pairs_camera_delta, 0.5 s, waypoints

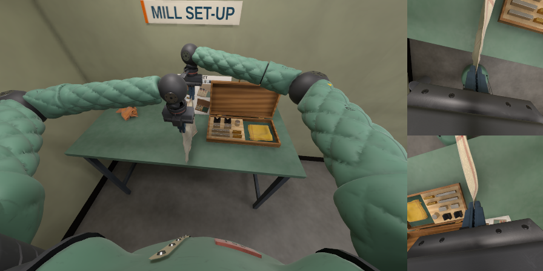R -65 -213 759, -2 77 64, -99 -8 7, 2. L -92 -26 589, 1 56 83, 99 9 -7, 2. Base. Head 3 47. Camera 1585, 0 -67 -74

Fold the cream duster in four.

R: position x=-15 y=+14 z=+18 rotation rx=+0.3 ry=+0.7 rz=+0.1 grip=-2 | L: position x=-15 y=+14 z=+17 grip=-2 | base forward=+0 left=+0 turn_left=+0.0 | head pan=+0.2 tilt=-0.2
